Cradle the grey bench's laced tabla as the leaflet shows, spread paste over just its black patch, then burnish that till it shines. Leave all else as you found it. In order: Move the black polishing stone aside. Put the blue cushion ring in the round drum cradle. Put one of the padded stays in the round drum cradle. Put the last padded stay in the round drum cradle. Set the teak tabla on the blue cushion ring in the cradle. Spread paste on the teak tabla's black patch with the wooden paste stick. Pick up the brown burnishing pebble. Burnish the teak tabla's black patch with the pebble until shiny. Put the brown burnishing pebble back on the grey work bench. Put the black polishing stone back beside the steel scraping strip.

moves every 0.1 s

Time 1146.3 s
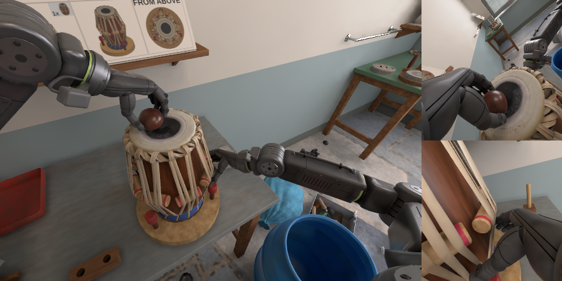C542 R494609336424557469462499593081t513489603i518589604m503590605r490590602l476588585e603586293 L470553327510599510430514430041t513488604i518435605m503432605r490437602l477431592e394555277 E486543

hold
L504502503
Lr500505499
hold
hold
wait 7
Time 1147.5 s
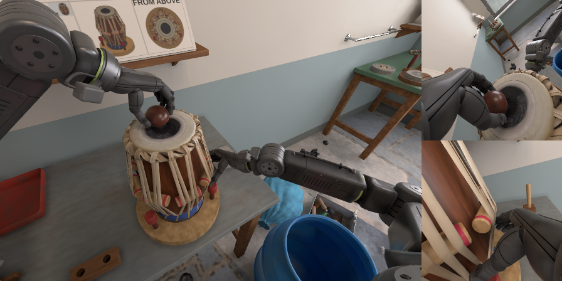C542 R494609336424557469462499592081t513489603i518589604m503590605r490590602l476588585e603586293 L471553329510599510430514430041t513488604i518435605m503432605r489437602l477431592e396555279 E486543

L500501500e496496497
Lt501475494i499513498m501509498r501504500e495492497
L501500500t500491499i500504500m500503500r500501500
Lt500501500i500499500m500499500r500499500l500499500
Lt500501500i500499500l500498500
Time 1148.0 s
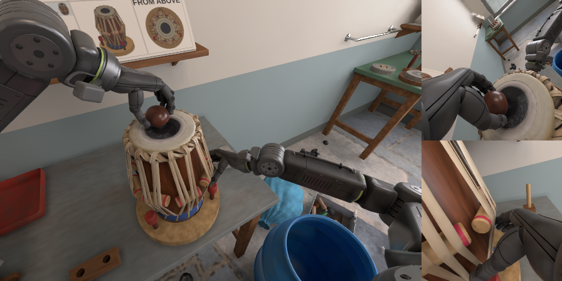C542 R494609336424557469462499592081t513489603i518589604m503590605r490590602l476588585e603586293 L471553329510599510430514430045t513490604i518434605m503432605r489436602l477430592e395552278 E486543

L500501499t500501500i500498500m500498500r500498500
Lt500501500i500497500m500497500r500497500
Lt500505500i500494500m500494500r500492500l500496500
Lt500507500r500491500l500495499
Lt500504500i500496500m500498500
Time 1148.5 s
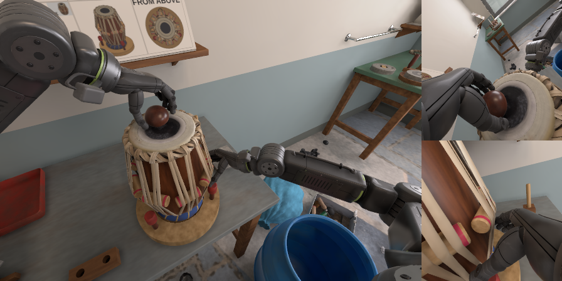C542 R494609336424557469462499592081t513489603i518589604m503590605r490590602l476588585e603586292 L471553329510599510430514430054t513495604i518429605m503426605r489429602l477425592e395553278 E486543

Lt500501500l500499500
Lt500498500
hold
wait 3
L499498500
Le498495498
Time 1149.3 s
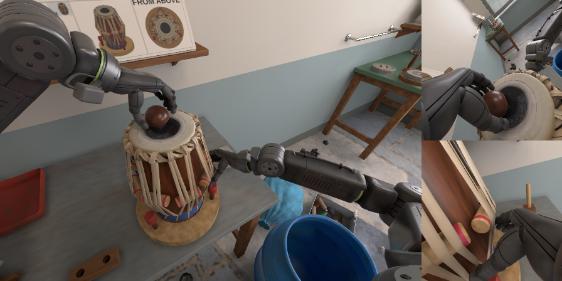C542 R494609336424557469462499592081t513489603i518589604m503590605r490590602l476588585e603586292 L471553329510599510430514430055t513495604i518427605m503426605r489426602l477424592e395553278 E486543

L498498500500499500500
hold
hold
hold
Lt500496500i500503500m500503500r500502500l500503500
Lt500494500i500505500m500505500r500505500l500505500
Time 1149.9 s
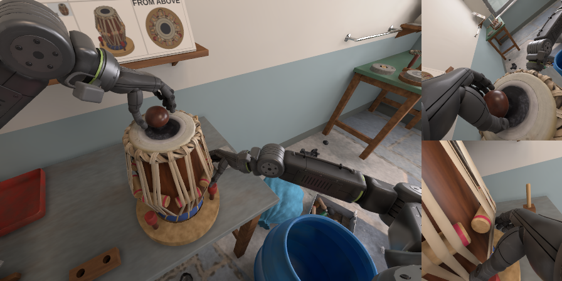C542 R494609336424557469462499592081t513489603i518589604m503590605r490590602l476588585e603586292 L471553329510599510430514430054t513494604i518428605m503427605r489426602l477425592e394551277 E486543

Lt500494500m500505500
Lt500495500i500505500m500505500r500505500l500504500
Lt499500500i500505500m500505500r500505500l500505500
Li500505500m501500500r500505500l500505500
Lt500493500i500503500m500502500r500505500l500504500
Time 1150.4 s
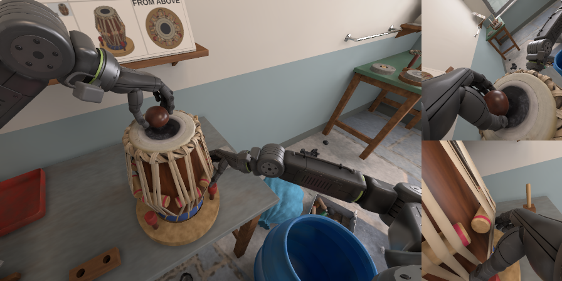C542 R494609336424557469462499592081t513489603i518589604m503590605r490590602l476588585e603586292 L471553329510599510430514430046t513491604i518433605m503432606r489433602l477433592e394551277 E486543

Lt502478497i499507499m500504499
Lt503466492i499514497m500508498
Lt503466491i499516497m500509498
Lt502467490i499519496m501512497r501505499l500502500
Li499520496m501513497r501506499l500503500
hold
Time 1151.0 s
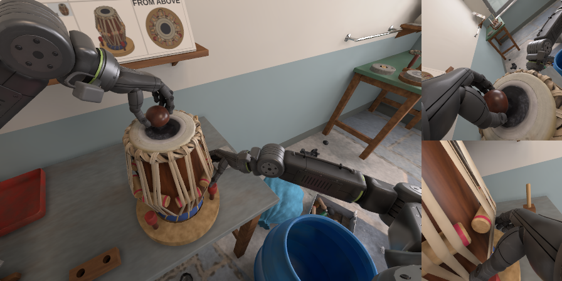C542 R494609336424557469462499592081t513489603i518589604m503590605r490590602l476588585e603586292 L471553329510599510430514430042t514487605i517434605m503432605r489437602l477437592e394551277 E486543

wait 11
L500500499
L500501499500501500500
L500502499
hold
L497502496t500468490i500519496
L484502482
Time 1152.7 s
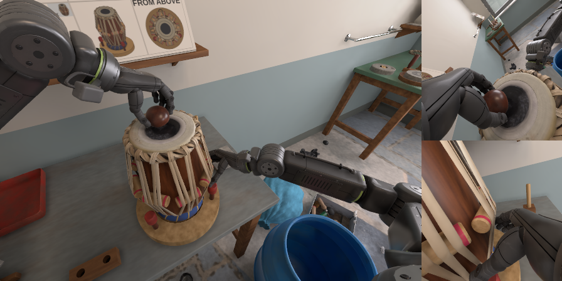C542 R494609336424557469462499592081t513489603i518589604m503590605r490590602l476588585e603586292 L471553329510599510430514430042t514487605i518434605m503432605r489438602l477438592e394552277 E486543

L471502470
L478502477
L497502497
L523502522
L536502535
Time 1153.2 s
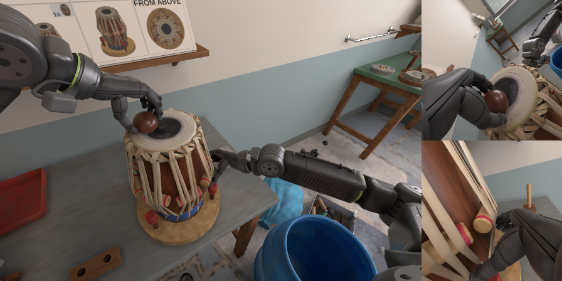C542 R494609336424557469462499593081t513489603i518589604m503590605r490590602l476588585e603586293 L466553324510599510430514430042t513488604i519434605m504432605r489438602l477438592e391553275 E486543

hold
L508502506
L482502481
L466502466
L470502470
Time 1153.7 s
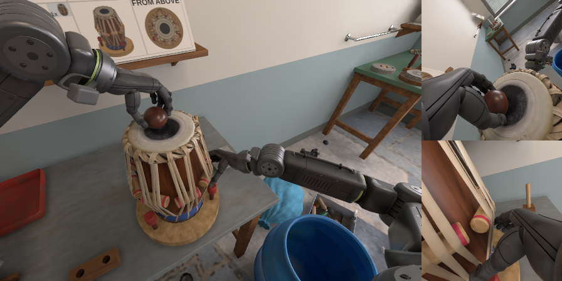C542 R494609336424557469462499592081t513489603i518589604m503590605r490590602l476588585e602586292 L468553326510599510430514430042t512488604i519435605m504432605r489438602l477438592e392552275 E486543

L486502486t503467490r500505499
L512502511
L531502529
L532502529
L519502517
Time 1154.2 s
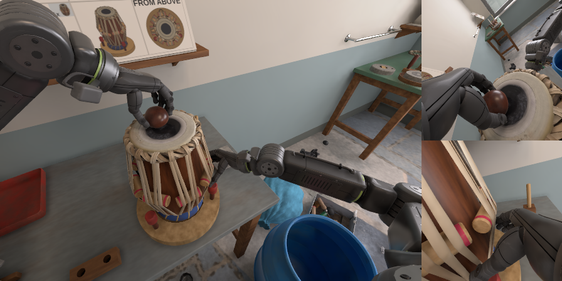C542 R494609336424557469462499593081t513489603i518589604m503590605r490590602l476588585e603586293 L472553330510599509429513430042t513488604i519435605m504432605r489438602l477438592e396552279 E486543

L492502491
L471502471
L466502467
L476502476
L500502500
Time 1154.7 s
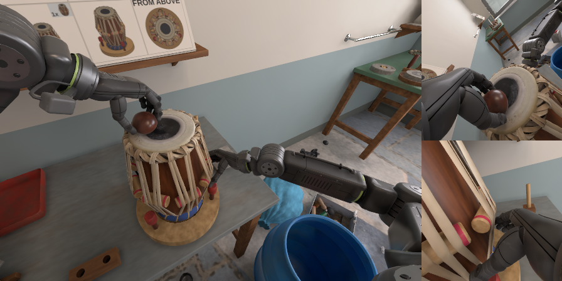C542 R494609336424557469462499592081t513489603i518589604m503590605r490590602l476588585e603586293 L465553323510599510430514430042t513488604i519434605m504432605r489438602l477438592e389554272 E486543

L520502519
L524502522
L516502514
hold
hold
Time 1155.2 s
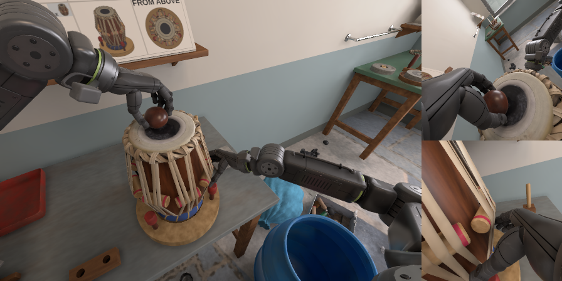C542 R494609336424557469462499592081t513489603i518589604m503590605r490590602l476588585e603586293 L471553328510599509430513430042t513488604i519435605m504432605r489438602l477438592e394553278 E486543

hold
hold
hold
hold
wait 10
L492502492
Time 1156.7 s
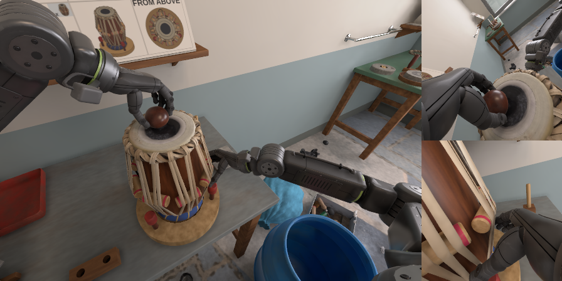C542 R494609336424557469462499592081t513489603i518589604m503590605r490590602l476588585e603586293 L471553329510599510430514430042t513488604i519435605m504432605r489438602l477438592e394553278 E486543

L476502476
L473503473
L488502487
L513502512500500500500
L534502533
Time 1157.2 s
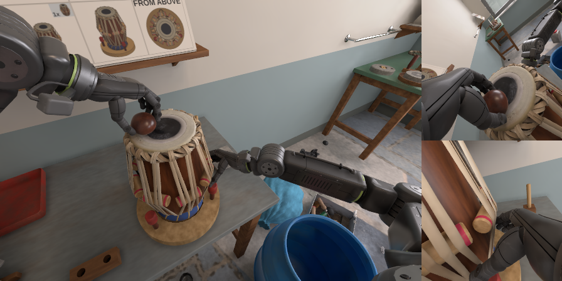C542 R494609336424557469462499593081t513489603i518589604m503590605r490590602l476588585e603586293 L466553324510599510430514430042t513488604i519434605m504432605r489438602l477438592e391554274 E486543

L536503534
L518503515
L491502489
L468501467
L465502465
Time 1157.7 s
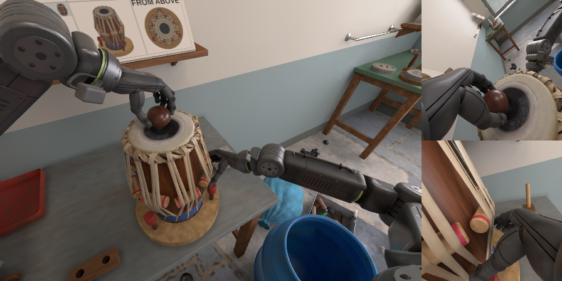C542 R494609336424557469462499592081t513489603i518589604m503590605r490590602l476588585e602586292 L470553327510599510430514430042t513488604i519434605m504432605r489438602l477438592e393553277 E486543

L480502480
L504503504
L527503526
L533503532
L523503521
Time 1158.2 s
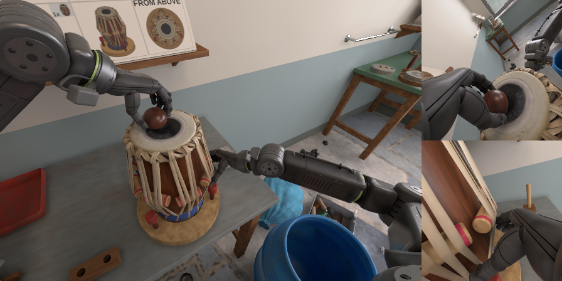C542 R494609336424557469462499593081t513489603i518589604m503590605r490590602l476588585e603586293 L471553329510599510430514430042t513488604i519435605m504432605r489438602l477438592e396553279 E486543

L500502499
L476502475
L467502467
L475502474
L496503495
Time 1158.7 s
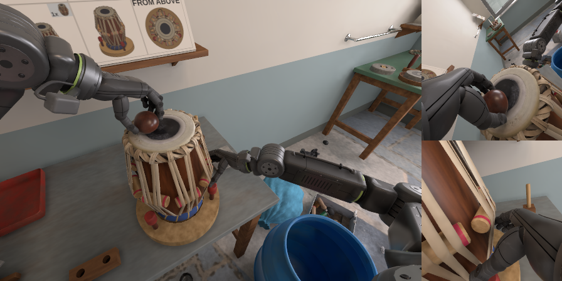C542 R494609336424557469462499592081t513489603i518589604m503590605r490590602l476588585e603586293 L466553323510599511430515430042t513488604i519434605m504432605r489438602l477438592e390555273 E486543

L521503520
L532503530
L528503526
L508502506
L481502481
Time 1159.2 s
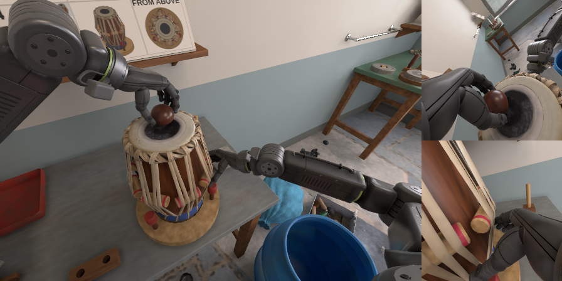C542 R494609336424557469462499592081t513489603i518589604m503590605r490590602l476588585e602586292 L473553331510599510430514430042t513488604i519435605m504432605r489438602l477438592e397553280 E486543

L468502468
L470503470
L488502488
L515502514
L530502529
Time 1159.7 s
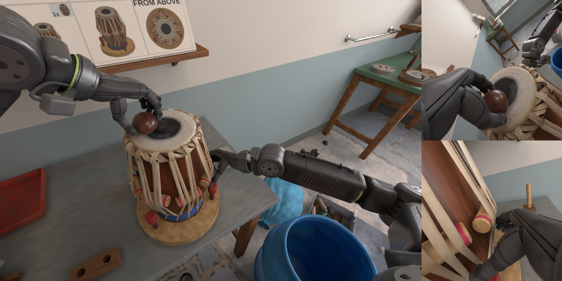C542 R494609336424557469462499593081t513489603i518589604m503590605r490590602l476588585e603586293 L467553324510599510430514430042t513488604i519435605m504432605r489438602l477438592e392555275 E486543

L532503530
L515502512
L487502486
L469502469i498518496m500511498r502504499
L466502466
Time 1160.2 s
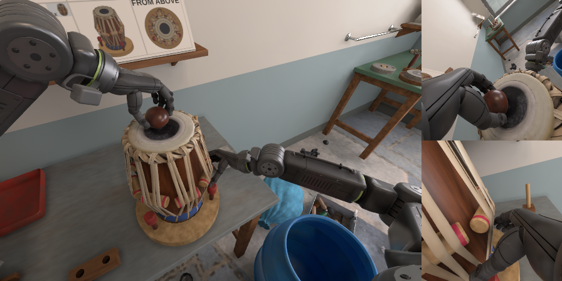C542 R494609336424557469462499592081t513489603i518589604m503590605r490590602l476588585e602586292 L469553327510599510430514430042t513488604i518434605m503432605r489438602l477438592e393555276 E486543

L482502482
L510502509
L530503528
L535503533
L520503518
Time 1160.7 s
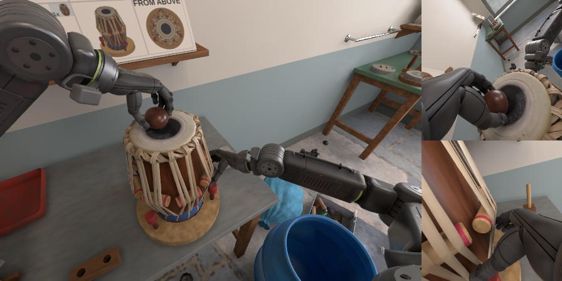C542 R494609336424557469462499593081t513489603i518589604m503590605r490590602l476588585e603586293 L471553328510599510430514430042t514488604i518434605m503432605r490438602l477438592e397554280 E486543

L492502491
L470502470
L463502464
L477502477
L506502505
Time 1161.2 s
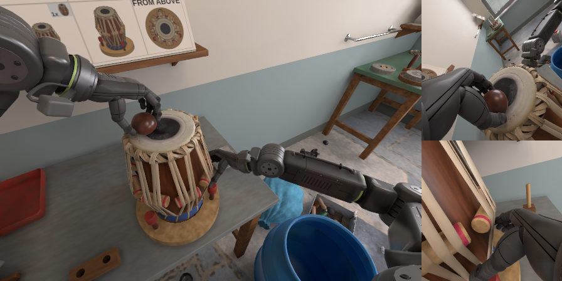C542 R494609336424557469462499592081t513489603i518589604m503590605r490590602l476588585e603586293 L465553323510599511430515430042t514487604i518434605m503432605r490438602l477438592e390556273 E486543

L529502527
L538503536
L524503522
L495502493t501467490m501511498r500504500
L471501470
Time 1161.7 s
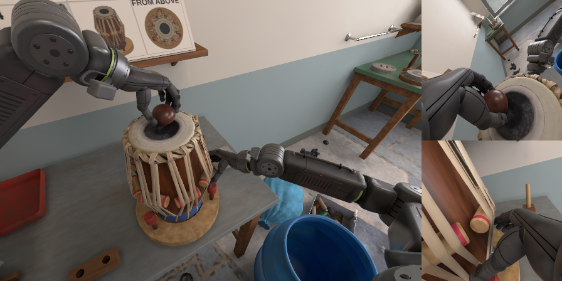C542 R494610336424557469462500593081t513489603i518589604m503590605r490590602l476588585e602586292 L474553331509599510430513430042t514488604i518434605m503432605r490438602l477438592e397554280 E486543

L461502461
L474502474
L503502503
L528503527
L540503538
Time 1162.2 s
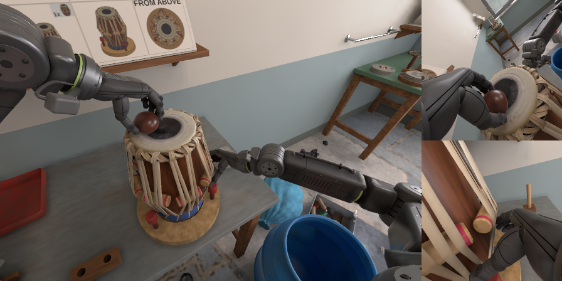C542 R494609336424557469462499593081t513489603i518589604m503590605r490590602l476588585e603586293 L468553326510599510430514430042t513488604i518434605m503432606r489438603l477438592e393556277 E486543

hold
L500502498
L480501479
L478502478
Lt501467490m501512497r501505499
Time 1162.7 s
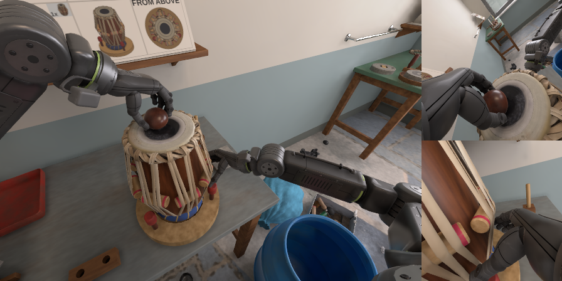C542 R494609336424557469462499592081t513489603i518589604m503590605r490590602l476588585e603586293 L470553327510599511430515430042t513487604i518434605m503432606r489438603l477438592e394556278 E486543

hold
hold
hold
Le498497498
hold
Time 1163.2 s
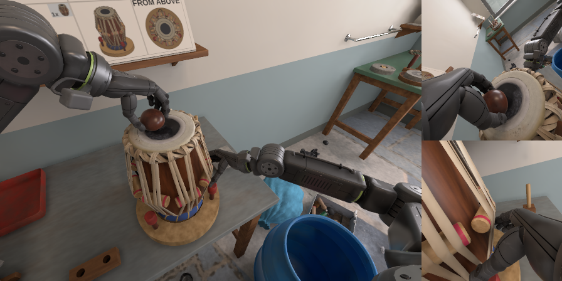C542 R494609336424557469462499592081t513489603i518589604m503590605r490590602l476588585e603586293 L469553326510599510430514430042t513487604i518434605m503432605r489438602l477438592e393555277 E486543

hold
hold
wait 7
Lt500467490m501512498
L498503497
L484502484
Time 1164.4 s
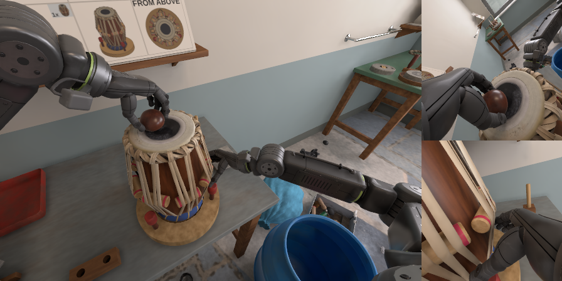C542 R494610336424557469462499592081t513489603i518589604m503590605r490590602l476588585e603586293 L469553326510599510430514430042t512487604i518434605m504432606r489437602l477438592e393555276 E486543

L472503472499500500500
L484502484
L511502510
L536502535
L545503544
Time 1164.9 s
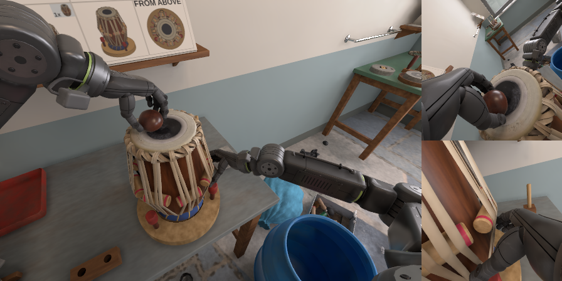C542 R494609336424557469462499593081t513489603i518589604m503590605r490590602l476588585e603586293 L470553328510599509430513430042t512488604i518434605m504432606r489437603l477438592e393555277 E486543

L523503521
L492502489
L465502463
L455502455
L476502476
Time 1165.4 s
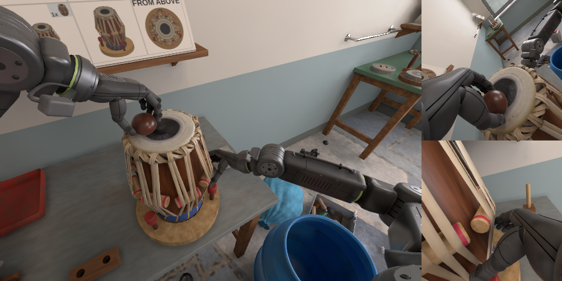C542 R494609336424557469462499592081t513489603i518589604m503590605r490590602l476588585e603586293 L464553321510599510430514430042t511488604i518434605m504432606r489437603l477438592e390556273 E486543

L508502508t504467490m500512497
L535503534
L545503543
L524503520
L493502490
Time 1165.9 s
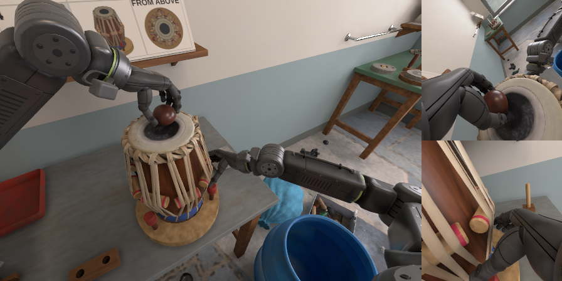C542 R494610336424557469462500593081t513489603i518589604m503590605r490590602l476588585e602586292 L474554331509599509429513430042t513488604i518434605m503432605r489438602l477438592e398554281 E486543

L465501465
L455502456
L476502476
L506503505
L533503531
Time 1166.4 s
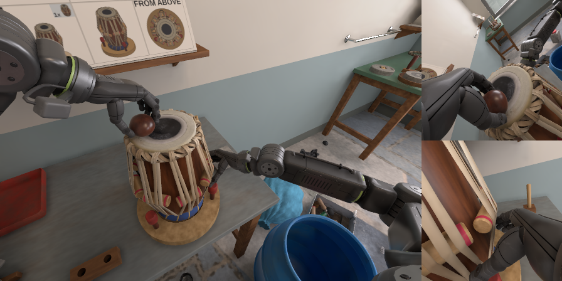C542 R494609336424557469462499593081t513489603i518589604m503590605r490590602l476588585e603586293 L466553323510599510430514430042t514488604i518435605m503432605r489438602l477438592e390556273 E486543

L543503541
L525503522
L496502494
L468501468
L457502458
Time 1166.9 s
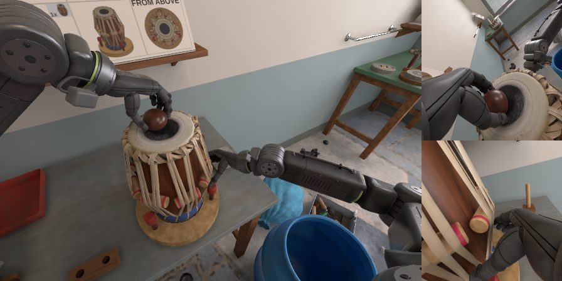C542 R494610336424557469462499592081t513489603i518589604m503590605r490590602l476588585e602586292 L470554327510599509430513430042t514488604i518434605m503432605r489438602l477438592e394555277 E486543

L475502475
L503503502
L529503528
L541503539t500467490
L526503523
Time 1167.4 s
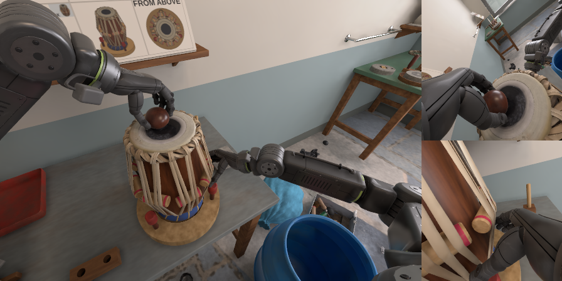C542 R494610336424557469462499593081t513489603i518589604m503590605r490590602l476588585e603586293 L473554330510599509430513430042t514488604i517435605m503432605r489438602l477438592e396555279 E486543

L500503497
L473502472
L460502461
L474502474
L499502499
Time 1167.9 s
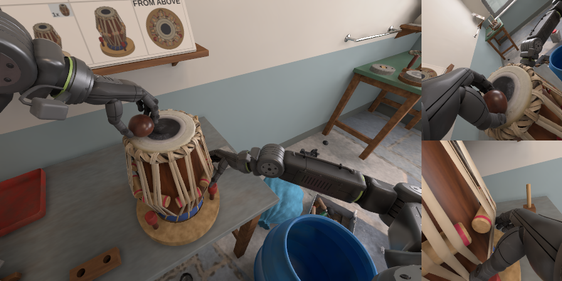C542 R494609336424557469462499592081t513489603i518589604m503590605r490590602l476588585e603586293 L465553321510599510430514430042t513488604i517435605m503432605r489438602l477438592e390556273 E486543

L526502525
L539503538
L526503524
L502502499
L475502474
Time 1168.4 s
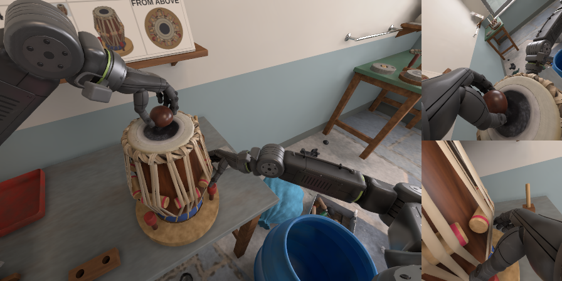C542 R494610336424557469462500592081t513489603i518589604m503590605r490590602l476588585e602586292 L472554329509599509430513430042t512488604i517434605m503432605r489437602l477438592e397554280 E486543

L462502461
L473502473
L496503495
L522503521
L536503536
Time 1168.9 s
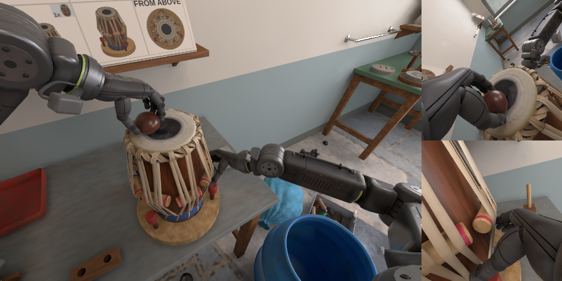C542 R494609336424557469462499593081t513489603i518589604m503590605r490590602l476588585e603586293 L469554325510599509430514430042t512488604i517435605m503432605r489438602l477438592e392556275 E486543

L527503526
L507503505
L481502479
L465502464
L472503472
